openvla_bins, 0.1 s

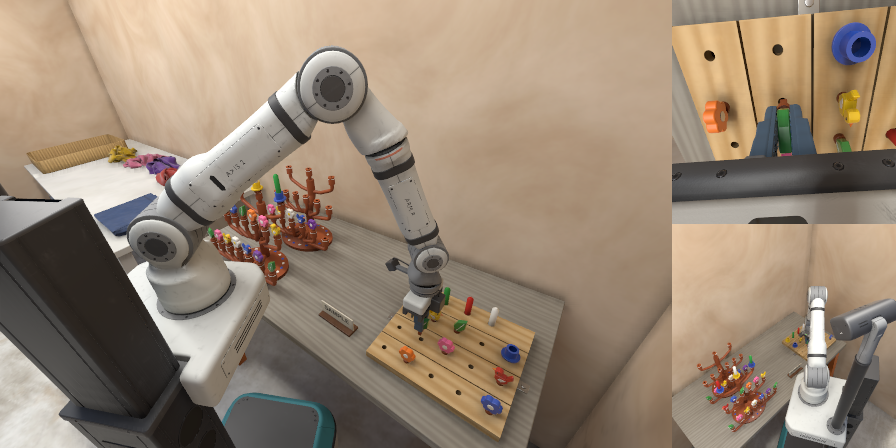R 209 245 738, 9 84 53, 63 -46 62, 11. Base. Camera 667, -8 -85 -53

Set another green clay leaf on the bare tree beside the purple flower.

119 118 137 128 128 128 1 128 128 128
